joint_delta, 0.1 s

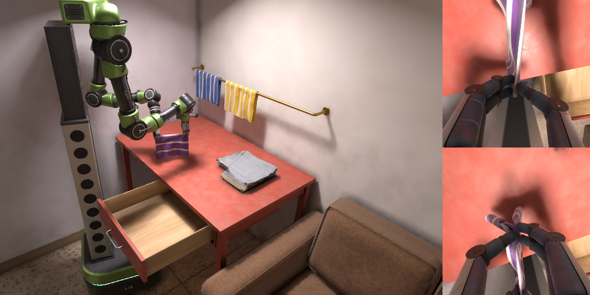R joints -25 3 102 35 -85 120, 444 19 952, 0 0 -100, -3 -100 0, 0, tips 0 -5 142, 12 8 145, -12 9 145. L joints -32 -22 124 34 -81 122, 282 25 952, 0 0 -100, -2 -100 0, 2, tips 0 8 142, 12 -11 145, -12 -11 145. Torso joints 758. Base. Camera 4 -1569 1747, 35 81 -47, 93 -37 4

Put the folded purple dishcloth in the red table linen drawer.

R501500500500500499500t500516492i500485493m500485494 L499500500499500501498t500484492i500515493m500514494 B512493439
